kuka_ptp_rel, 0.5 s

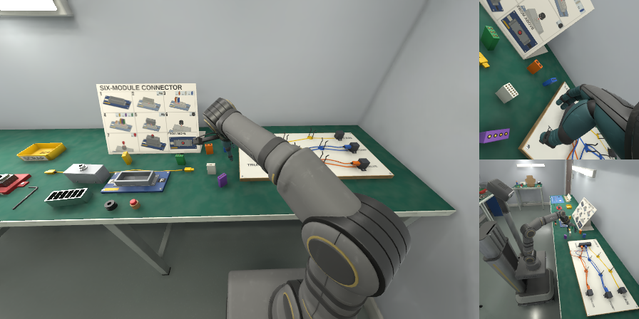R joints -3 3 30 88 -30 64 37, 468 171 119, 0 -15 -99, 100 0 0, 56, tips 12 5 104, 17 73 106, 3 74 105. Torso joints 275. Base. Camera 23 156 475, 75 -2 -66, -3 -100 0

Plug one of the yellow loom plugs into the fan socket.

PTP_REL {A1 0.09, A2 -0.13, A3 -0.06, A4 0.09, A5 0.16, A6 -0.08, A7 -0.14}
GRIP(55.3)
SET_base({forward 20.1, left 133.3, turn_left 0.04})
